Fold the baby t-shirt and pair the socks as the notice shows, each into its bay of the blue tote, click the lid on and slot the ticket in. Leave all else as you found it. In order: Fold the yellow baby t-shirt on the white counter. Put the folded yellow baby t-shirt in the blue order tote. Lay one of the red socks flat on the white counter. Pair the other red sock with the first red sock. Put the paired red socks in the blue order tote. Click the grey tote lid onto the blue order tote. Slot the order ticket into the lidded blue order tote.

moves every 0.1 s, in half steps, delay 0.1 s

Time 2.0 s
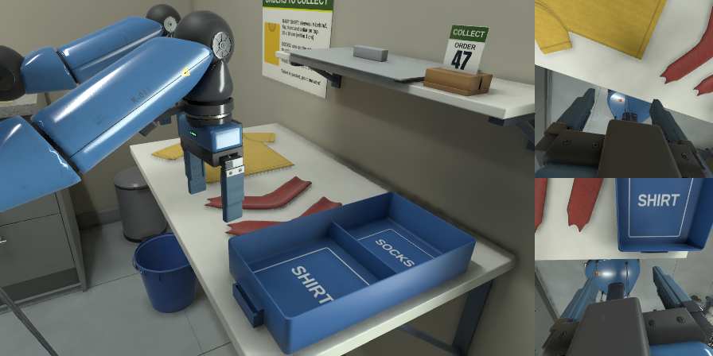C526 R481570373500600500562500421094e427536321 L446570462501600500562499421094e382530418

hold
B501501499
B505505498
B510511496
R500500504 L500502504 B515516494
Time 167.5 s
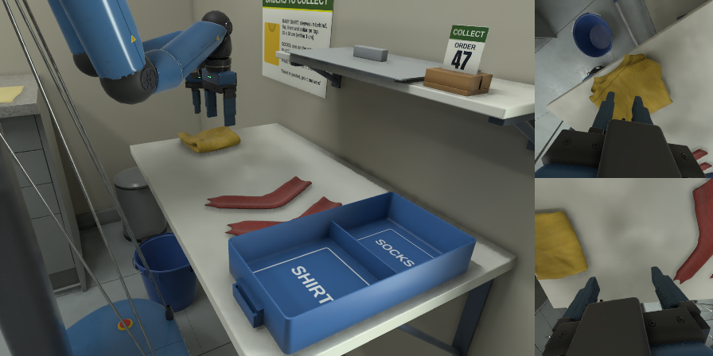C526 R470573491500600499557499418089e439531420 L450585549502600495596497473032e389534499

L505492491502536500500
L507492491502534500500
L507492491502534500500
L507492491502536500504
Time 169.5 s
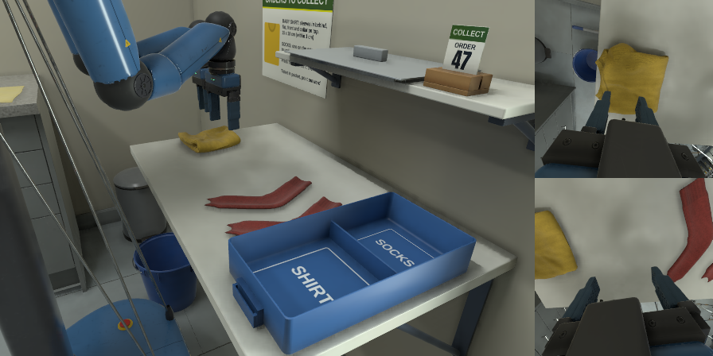C526 R474573483500600500557499418089e437533414 L452581546505600492548491413044e389534499

R525502439500502500493 L483506524485498492500
R527502437 L483508524483498492500
R527502435500500500496 L484506522483498490496
R525502435 L484506520483498490500
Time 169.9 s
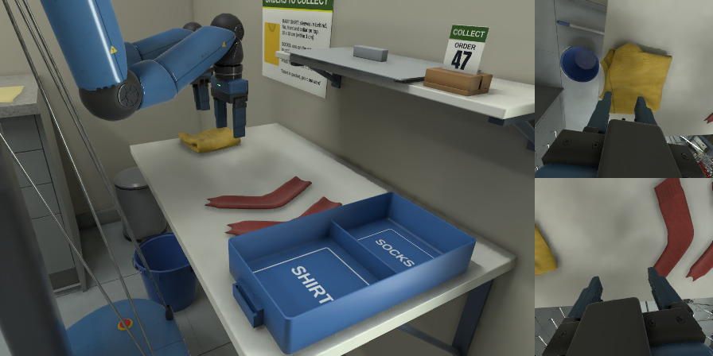C526 R479574469500600500557500418079e435534405 L448583551511597480548477415041e389533503

R525502435500500500496 L486510516481498490500
R527502435 L489510513479498488500
R527504437498500500496 L493512511481498488497
R525502439 L494514505481498488500
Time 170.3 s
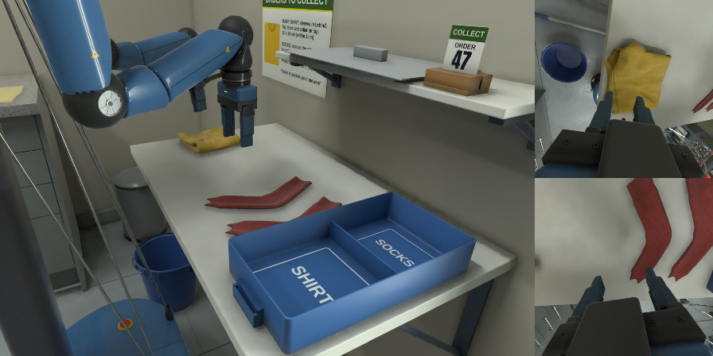C526 R485574454500600501557501418071e431535398 L445585555520592466546461421037e390532509

R523502439498500498495 L498514502479498488500
R523502441500500498500 L498518500479500488500
R522502445500500500496 L500520500480500486500
R522502449 L500524498480500486500
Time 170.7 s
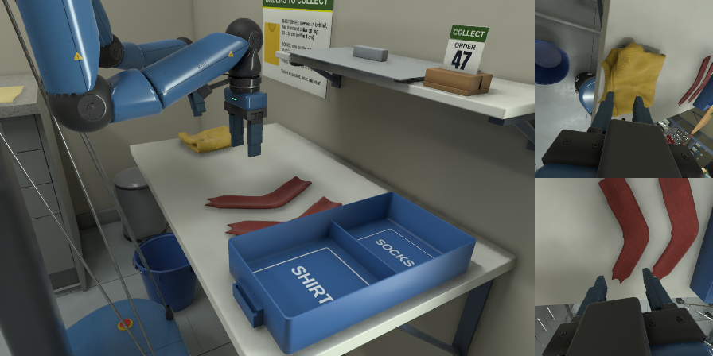C526 R490575441500600500557500418062e428536394 L445588556528583452543445429034e390531514

R521502451498500500496 L500524500479500488497
R519502456 L500526500479500488500
R516500462500500498495 L500526502478500486500
R514500466 L498524500478500486500
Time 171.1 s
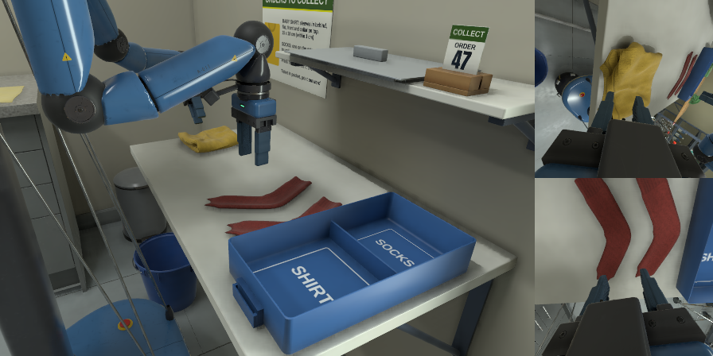C526 R495575430499600500557501418054e427536393 L445594556535571439536430439034e392527522

R512500468500500500496 L498520500483500490500
R511500473 L500518498487500493500
R511500477498500500496 L502514496493500495500
R510500483 L503512492
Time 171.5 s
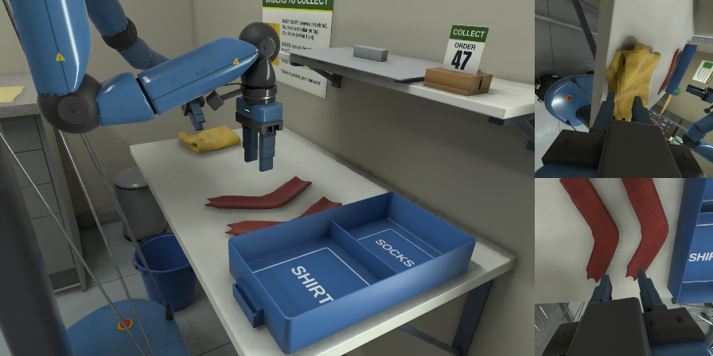C526 R497576423500600501557501418045e426536393 L445598556541559430530419450031e395520535

R507500487 L505510489500500500500
R505500489 L507506487
R503500492 L505502489
R503500492 L505500489
